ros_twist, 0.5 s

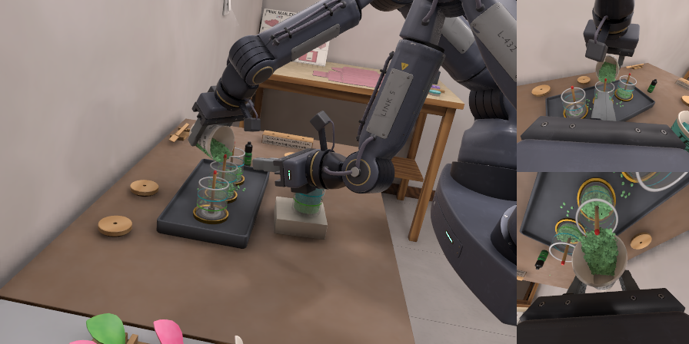R 665 -113 125, 41 -34 -85, 65 76 0, 51. L 532 -15 126, 84 -48 -27, -50 -87 -1, 0. Base. Camera 454 824 462, 9 -92 -39, -98 -14 12

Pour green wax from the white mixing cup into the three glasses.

right_twist: {linear: {x: 0.022, y: 0.006, z: 0.016}, angular: {x: 0.22, y: 0.27, z: 0.00}}
right_gripper: {position: 0.046}
left_twist: {linear: {x: 0.000, y: -0.001, z: 0.000}, angular: {x: 0.00, y: 0.00, z: 0.00}}
left_gripper: {position: 0.000}
cmd_vel: {linear: {x: 0.000, y: 0.000}, angular: {z: 0.000}}
